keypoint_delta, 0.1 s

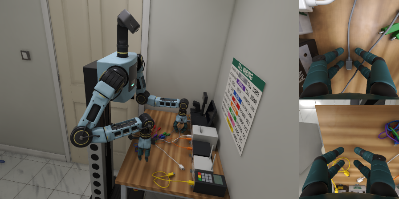R 13 700 789, 0 100 0, 16 0 99, 23, tips 19 -19 131, 19 20 131, -19 19 131, -19 -20 131. L 277 779 1185, -1 100 0, -99 -1 15, 25, tips 18 21 131, 19 -20 131, -19 -20 131, -19 20 131. Base. Camera 798, 2 41 91, 100 -6 0

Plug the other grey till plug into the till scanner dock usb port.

R500500500499500495500500504t500499499i500501500m500500500r500500500 L499503500498501501507500499t500501499i500499500m500499500r500501500 B500500500
